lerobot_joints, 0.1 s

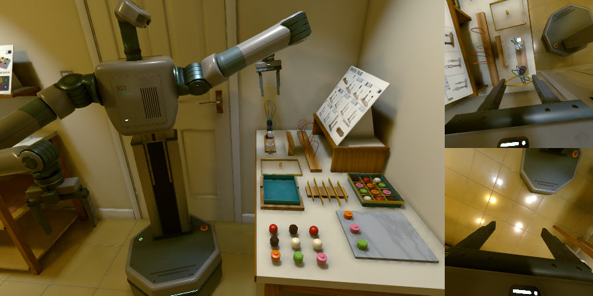R joints 61 50 -69 128 -106 100 -107, 465 -236 78, 0 0 -100, 0 100 0, 128. L joints 142 59 45 117 -108 -85 -23, -119 642 277, 13 5 -99, -32 -94 -9, 73. Torso joints 730. Base. Camera 1152 160 635, -88 14 -45, 18 98 -6
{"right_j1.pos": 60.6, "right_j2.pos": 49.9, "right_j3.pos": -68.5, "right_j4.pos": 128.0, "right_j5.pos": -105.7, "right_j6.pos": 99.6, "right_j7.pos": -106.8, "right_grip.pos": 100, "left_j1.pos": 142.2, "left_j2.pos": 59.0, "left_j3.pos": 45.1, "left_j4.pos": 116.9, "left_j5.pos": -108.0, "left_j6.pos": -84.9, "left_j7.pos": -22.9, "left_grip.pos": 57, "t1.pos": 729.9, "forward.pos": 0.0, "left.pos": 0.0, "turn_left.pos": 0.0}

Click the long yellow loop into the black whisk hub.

{"right_j1.pos": 60.6, "right_j2.pos": 49.9, "right_j3.pos": -68.5, "right_j4.pos": 127.9, "right_j5.pos": -105.7, "right_j6.pos": 99.6, "right_j7.pos": -106.9, "right_grip.pos": 100, "left_j1.pos": 143.0, "left_j2.pos": 61.6, "left_j3.pos": 50.1, "left_j4.pos": 117.8, "left_j5.pos": -104.1, "left_j6.pos": -80.8, "left_j7.pos": -24.8, "left_grip.pos": 49, "t1.pos": 730.0, "forward.pos": 0.0, "left.pos": 0.0, "turn_left.pos": 0.0}
